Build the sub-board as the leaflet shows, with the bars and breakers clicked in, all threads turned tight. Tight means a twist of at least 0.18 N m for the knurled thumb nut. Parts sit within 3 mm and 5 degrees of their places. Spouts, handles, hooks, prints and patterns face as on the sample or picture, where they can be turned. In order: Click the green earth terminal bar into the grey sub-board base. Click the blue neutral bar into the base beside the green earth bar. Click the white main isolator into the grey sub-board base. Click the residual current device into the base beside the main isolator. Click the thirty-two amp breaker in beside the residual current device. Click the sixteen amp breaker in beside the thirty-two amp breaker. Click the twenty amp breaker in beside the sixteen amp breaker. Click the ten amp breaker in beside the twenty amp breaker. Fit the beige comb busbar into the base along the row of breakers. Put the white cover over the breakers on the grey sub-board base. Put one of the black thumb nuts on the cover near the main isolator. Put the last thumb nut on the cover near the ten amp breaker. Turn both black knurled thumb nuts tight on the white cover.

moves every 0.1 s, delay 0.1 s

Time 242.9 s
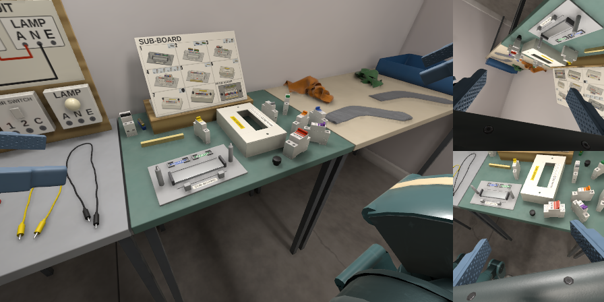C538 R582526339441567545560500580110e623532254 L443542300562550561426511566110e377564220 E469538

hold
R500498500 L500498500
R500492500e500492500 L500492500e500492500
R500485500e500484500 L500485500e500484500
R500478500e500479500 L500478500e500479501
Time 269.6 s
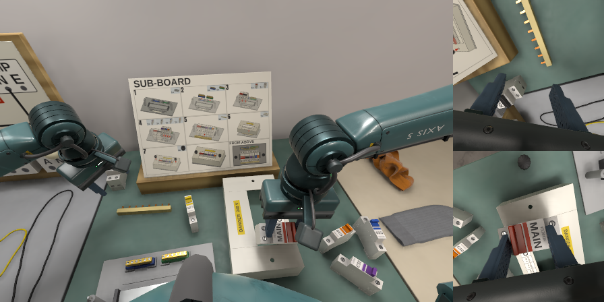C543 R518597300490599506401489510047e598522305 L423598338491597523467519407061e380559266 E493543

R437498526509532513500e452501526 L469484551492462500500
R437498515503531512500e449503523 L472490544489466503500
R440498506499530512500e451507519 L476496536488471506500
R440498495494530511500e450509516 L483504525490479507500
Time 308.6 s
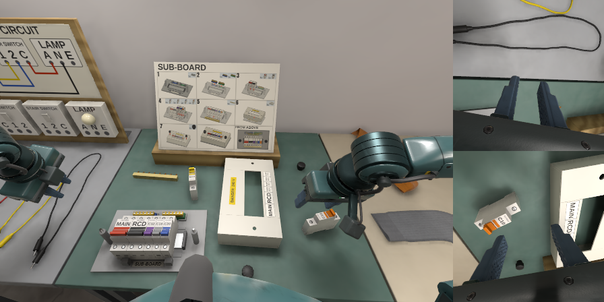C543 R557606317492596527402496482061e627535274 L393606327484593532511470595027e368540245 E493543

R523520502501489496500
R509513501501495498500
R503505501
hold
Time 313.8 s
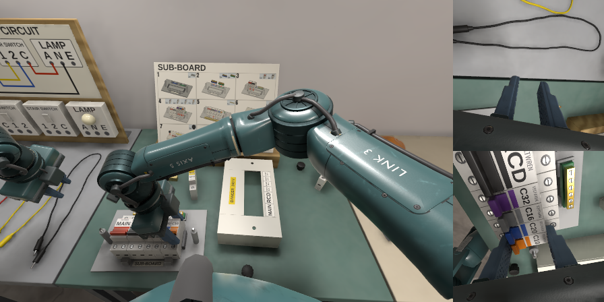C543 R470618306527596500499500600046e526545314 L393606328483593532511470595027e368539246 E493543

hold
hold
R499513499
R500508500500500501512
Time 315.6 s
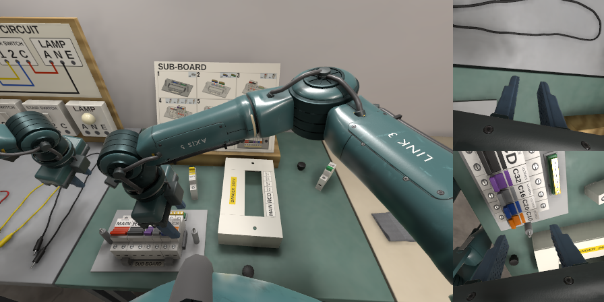C543 R476604307517598506506493600065e543534318 L405610342481595525510477597027e380541270 E493543

R549489514511523521500 L533518542489498508500
R551496513509523518500 L528521536487498510500
R555501513507525514500 L520524524489498509500
R559504514505527511500 L512524514492498507500
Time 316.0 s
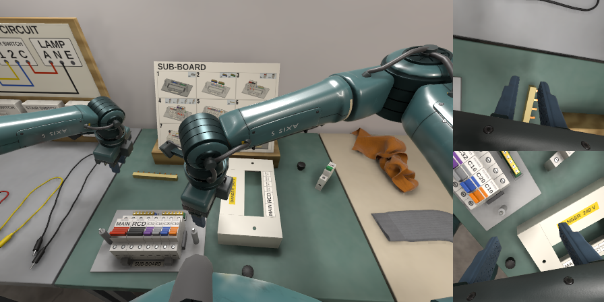C543 R495599313492598520541485590080e576532316 L417618359470595508509494599027e403546292 E493543

R562505514503528508500e569505473 L504517505496499504500
R563506515501528505500e560503469
R564507515500528502500 L499501500
R565507514500529500500
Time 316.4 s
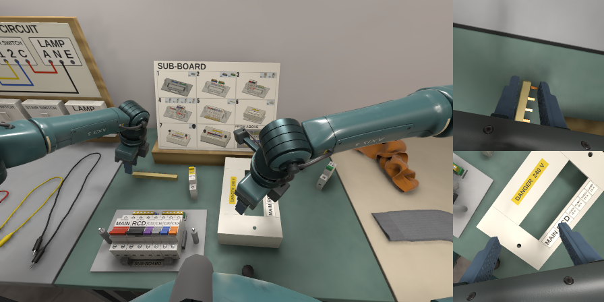C543 R521601319490596527574489566080e602535304 L419624361465594502507500600027e409549295 E493543

R565508514500529500500
R565507515500528501500
R564507514501528502500
R561506513502527503500
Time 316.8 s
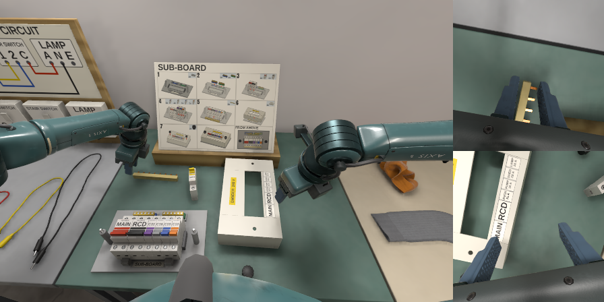C543 R548605326500596529595491531080e620538287 L419624361465594503508500600027e409549295 E493543

R549505511503522504500
R536503509503515504500
R520502505502509503500
R508501502
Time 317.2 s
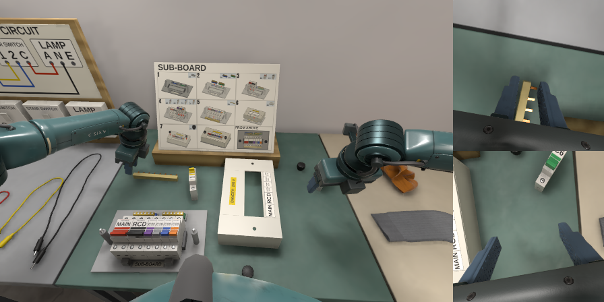C543 R566606330503595531600496503080e627540274 L419624361465594503508500600027e409549295 E493543

hold
hold
R500500500
hold
L500506500
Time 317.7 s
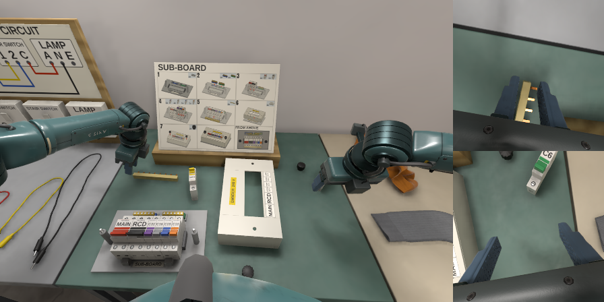C543 R567607330503595532600497501080e627540274 L419624361465594503508500600027e409549295 E493543

L501515500
L501519500
L500516500
L500510500
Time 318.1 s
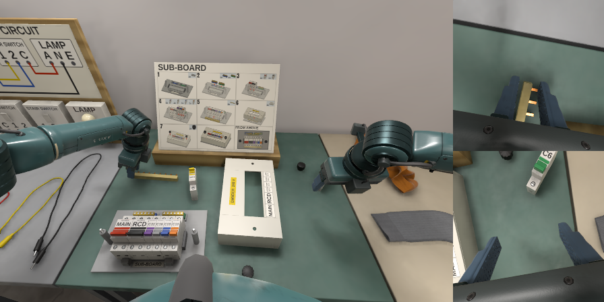C543 R567607330503595532600497501080e627540274 L420631361465594503508500600027e411553295 E493543

hold
hold
L500500500500500500473
hold
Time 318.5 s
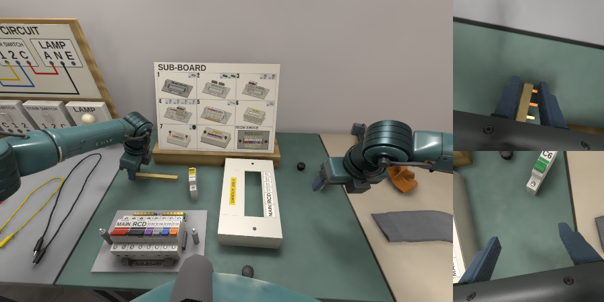C543 R567607330503595532600497501080e627540274 L420631361465594503508500600020e412553295 E493543

hold
hold
hold
hold
L501489496502500498500
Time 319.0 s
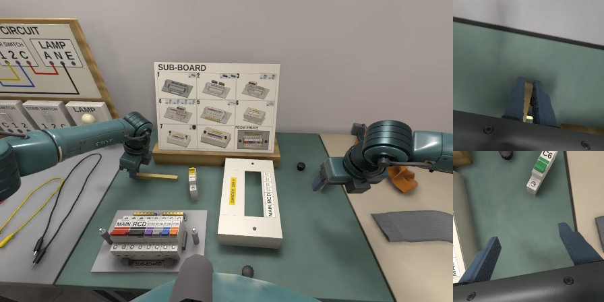C543 R567607330503595532600497501080e627540274 L420632361465594503508500600012e412553295 E493543

L502479491504500496500
L504473481508500493500
L508474471510500490500
L510474462512500488500
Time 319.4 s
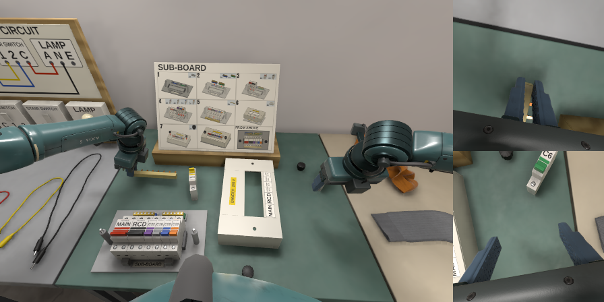C543 R567607330503595532600497501080e627540274 L421624356471595511508491599012e397547287 E493543

L512475454512500487500
L513476446510499488500
L513476441506498491500
L512478439501497495500
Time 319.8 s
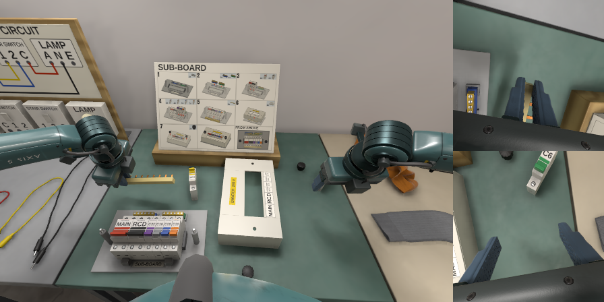C543 R567607330503595532600497501080e627540274 L426613336487595527504474596012e379542269 E493543

L511480438496496499500
L509483436490495503500e492491489
Re500501501 L508487434484494508500e502490503
L507494435480494512500e510494516
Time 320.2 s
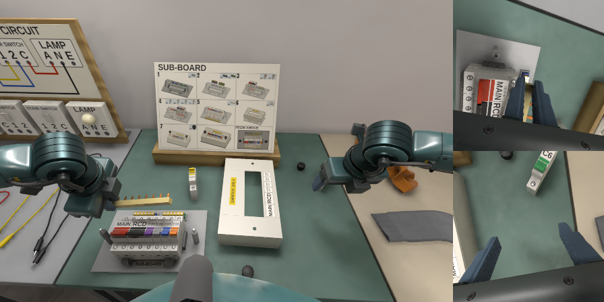C543 R567606330503595532600497501080e627540274 L431605310485597519498481598012e375539263 E493543

L506505442479494514500e518501526
L504519454481495513500e519510527
L502534472487497509500e516518521
L501541487493499505500e512522514
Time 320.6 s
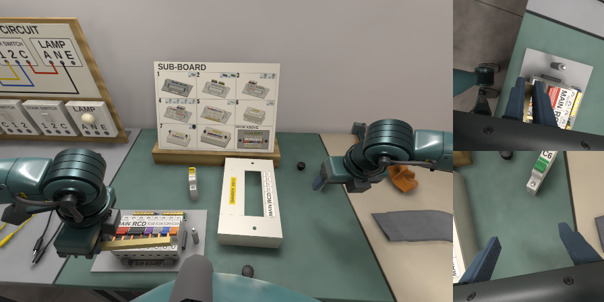C543 R567606330503595532600497501080e627540274 L434609289468594491492506599012e382542273 E493543

L500538496e507519507
L500527499e505514503
L500513500e500505500
L500503500500500499500
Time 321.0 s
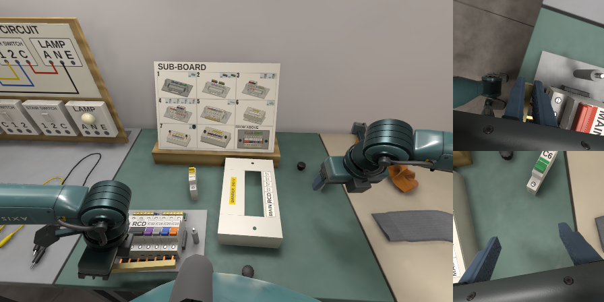C543 R567606330503595532600497501080e627540274 L434623287465593488491510599012e384548275 E493543

hold
hold
L501500500
hold
L501502500
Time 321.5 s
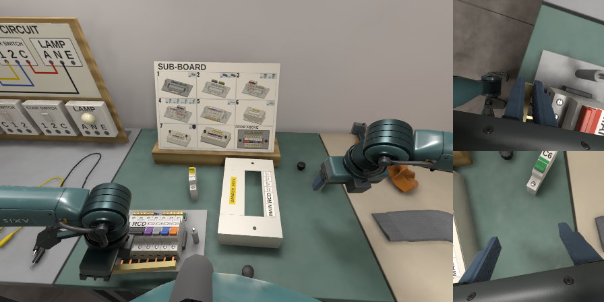C543 R567606330503595532600497501080e627540274 L434623287466593488491510599012e384548275 E493543

L500504500500499500500
L500504501
L500502503
L501500504
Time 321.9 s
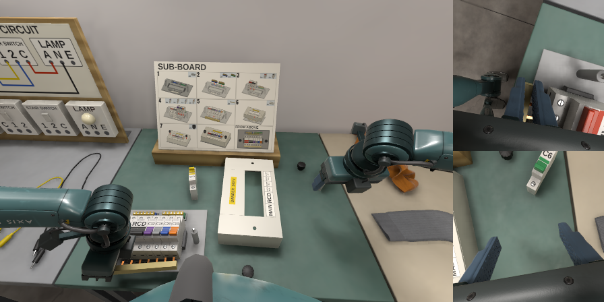C543 R567606330503595532600497501080e627540274 L434624287466593487490510599012e384548275 E493543

L501500505
L500500506502500500500
L500500507505500500500
L500500506507500500500
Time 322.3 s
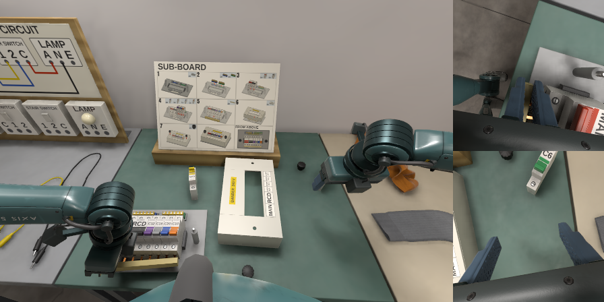C543 R567606330503595532600497501080e627540274 L434624289466593489490508599012e385548276 E493543

L500501504507500500500
L500501501505500500500
hold
L500500500
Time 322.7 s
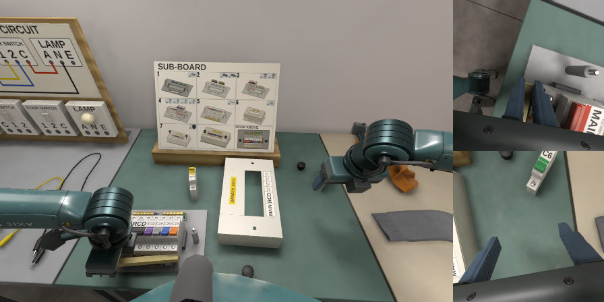C543 R567606330503595532600497501080e627540274 L434625291465594497490500600012e384548275 E493543

hold
hold
hold
L500500500500500500510
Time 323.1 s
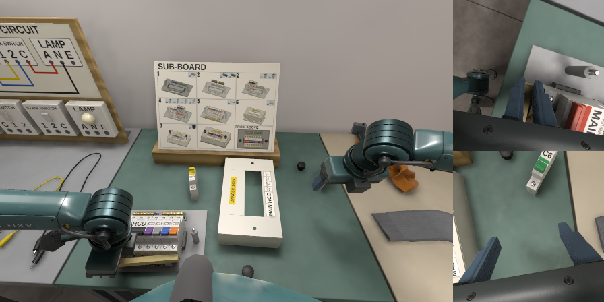C543 R567606330503595532600497501080e627540274 L434625291465594497490500600012e384548275 E493543

L500500500500500500504
hold
hold
hold
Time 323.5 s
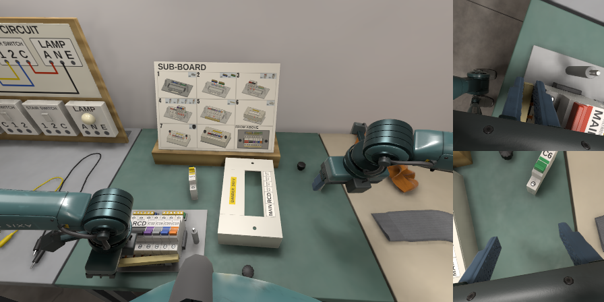C543 R567606330503595532600497501080e627540274 L434625291465594497490500600015e384548275 E493543

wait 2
L500494500
L502488499
L510489494
L519495487500501500500
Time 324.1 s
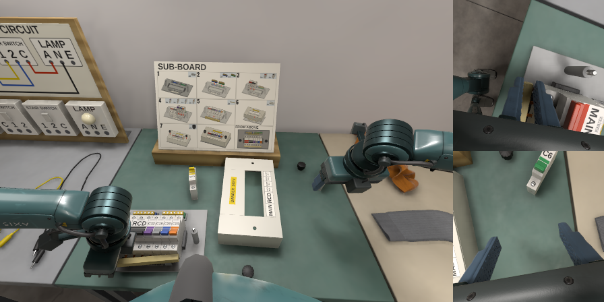C543 R567606330503595532600497501080e627540274 L434622290465594497490500600016e385547276 E493543

L524500484500505500500
L523504485500507500500
L515511491500506500500
L506517498
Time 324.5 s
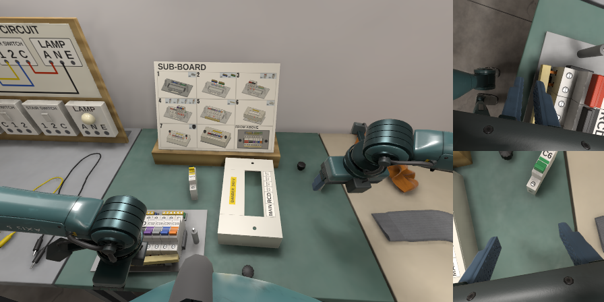C543 R567606330503595532600497501080e627540274 L444622285465594500497499600016e391551282 E493543

L500514505
L499506509
L500501509
L500500507
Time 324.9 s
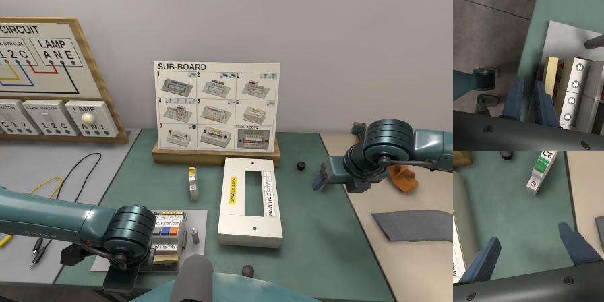C543 R567606330503595532600497501080e627540274 L444627287465594500498499600015e392553282 E493543

hold
hold
L500500498
L500500496
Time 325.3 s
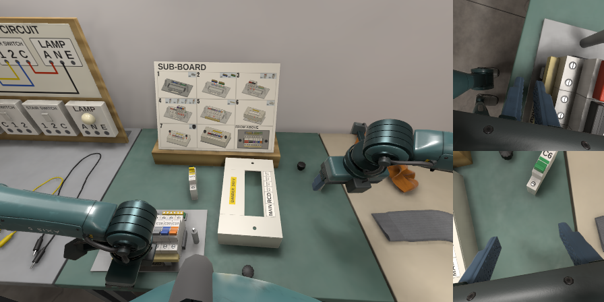C543 R567606330503595532600497501080e627540274 L444627288465594500498500600015e392553282 E493543

L500500496
hold
L500500499
hold
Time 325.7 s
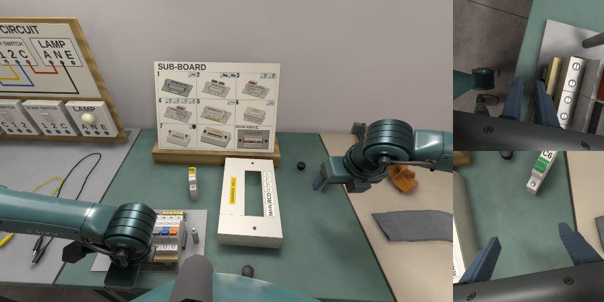C543 R567606330503595532600497501080e627540274 L444627287465594500498499600016e392553282 E493543

L500498500
L500487500
L501474500
L505460502501500497500e496475500
L512452505503501493500
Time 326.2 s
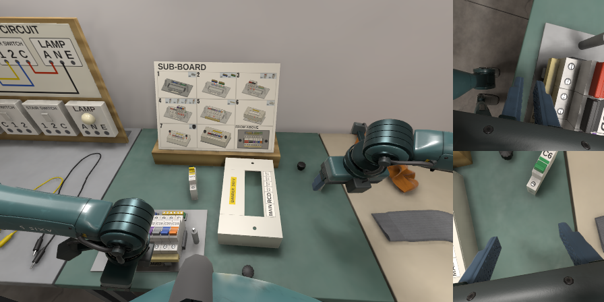C543 R567606330503595532600497501080e627540274 L445620287466594500498499600016e391547282 E493543

L529457511508502485500
L545470517511503478540
L559483523511504476540
L566493525510504478540
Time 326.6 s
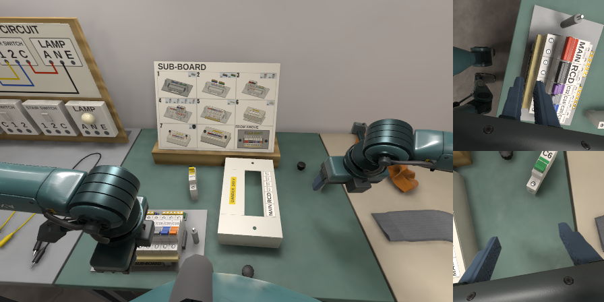C543 R567606330503595532600497501080e627540274 L458604292489599513500487599021e391542283 E493543

L568500526507503483540
L568504524503503488500e544510529
L567507523497503492500
L566509522493503493500
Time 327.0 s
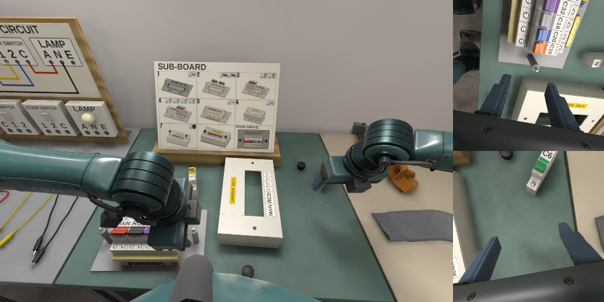C543 R567606330503595532600497501080e627540274 L486604303511597520501479598057e408546294 E493543

L563514519488504491500
L557519516486504490500
L540523511489503491500
L523524506494501494500
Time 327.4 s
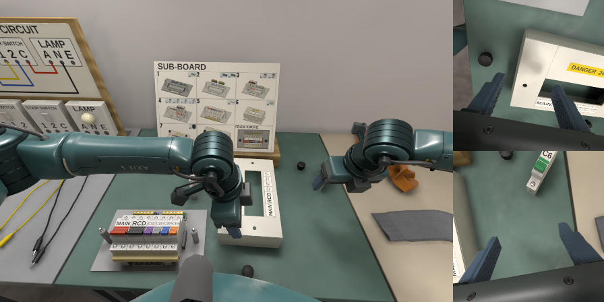C543 R567606330503595532600497501080e627540274 L510610311523597503504496600065e424555299 E493543

L509517503497501497500
hold
hold
hold
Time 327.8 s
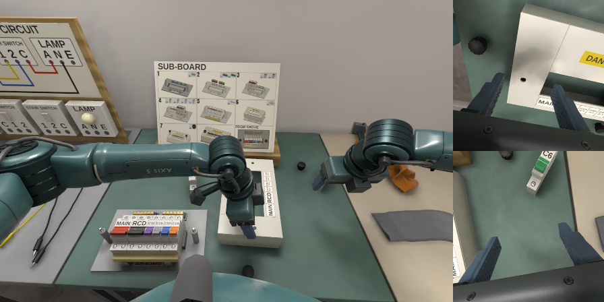C543 R567606330503595532600497501080e627540274 L514615312527596499506500600065e426558299 E493543

L500507499
L500514499500499500500
L500517500
L500514500500500500460
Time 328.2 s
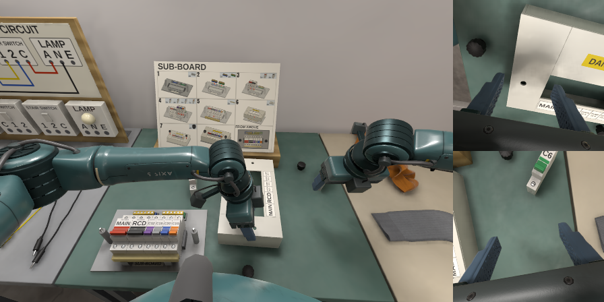C543 R567606330503595532600497501080e627540274 L514619312527596499505500600065e426560298 E493543

L500509500500500500460
L500505500500500500460
hold
hold
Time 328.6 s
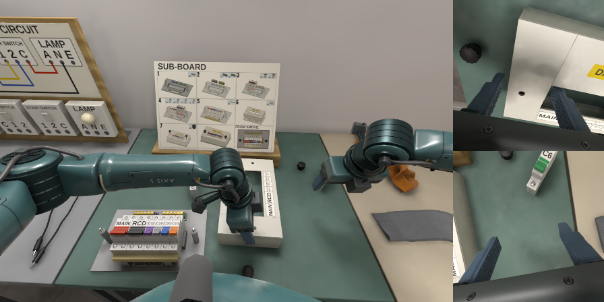C543 R567606330503595532600497501080e627540274 L514622312527596499505500600063e426562298 E493543

L500499500500500500460
L500499500500500500460
L500499500500500500490
L500499500500500500490
L500499500500500500490
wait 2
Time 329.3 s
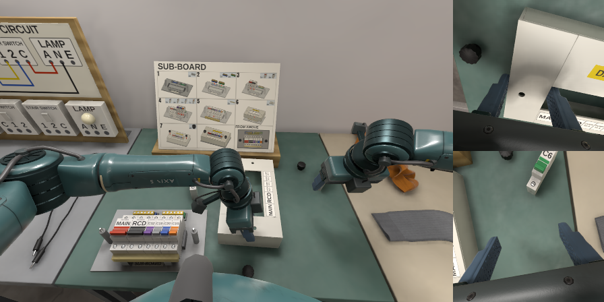C543 R567606330503595532600497501080e627540273 L514622312527596499505500600051e426562298 E493543

hold
L500487500
L500473500
L500458501
L497450498502502500500
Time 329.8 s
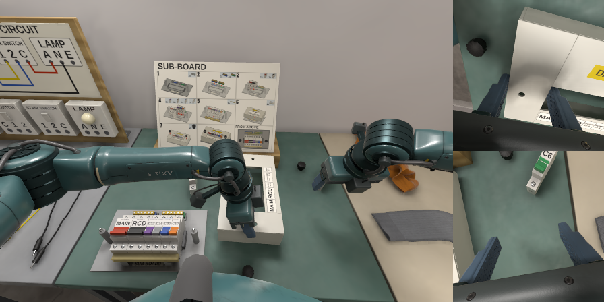C543 R567606330503595532600497501080e627540273 L514610311527596498505501600051e426557299 E493543

L487450493502507501500
L475458487502512502500
L462470482502518502500
L453480480503522503500
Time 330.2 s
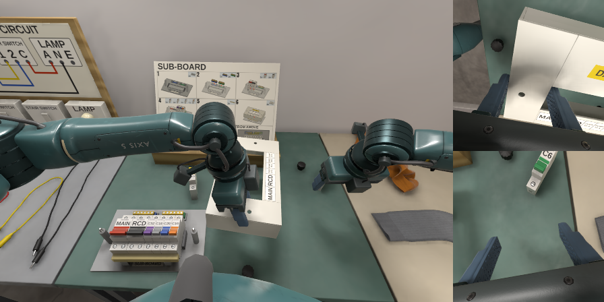C543 R567606330503595532600497501080e627540273 L502594305524597495525499597051e417547298 E493543

L449489481502525503500
R498499500 L448494483502526503500
R489497497499500502500e498497506 L447498487501526503500
R476494494498499504500e495496512 L446500491501525502500
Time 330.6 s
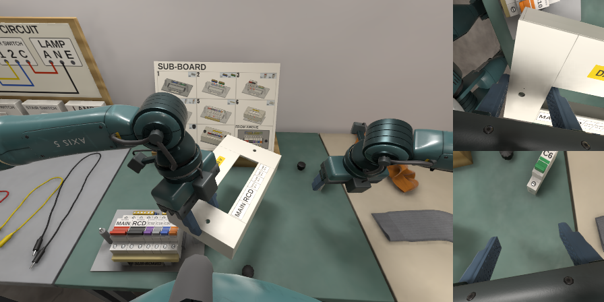C543 R565606330502595531600498501080e627539274 L484592299517598490555499584051e401545290 E493543

R461490489498499506500e489495520 L446502495500525501500
R449487486498499507500e484493528 L447504498500525501500
R442485484498499507500 L447504502499525501500
R440485484498499507500 L447503506499526500500
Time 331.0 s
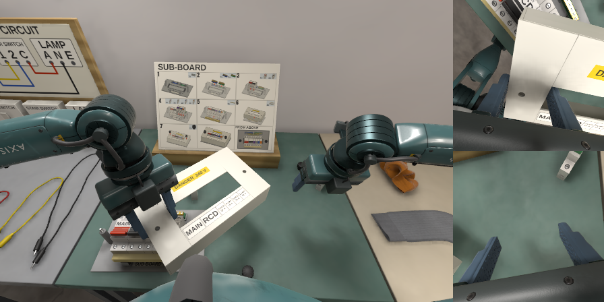C543 R543599323492596528600508502080e620536285 L459593298510598481584502554051e387545278 E493543

R439484484498499507500 L447502510499526500500e477496473
R440485483497498508500 L448503513498525499500e481495476
R439485482495498511500 L448503517497525499500
R439485482492497515500 L450503519497524498500
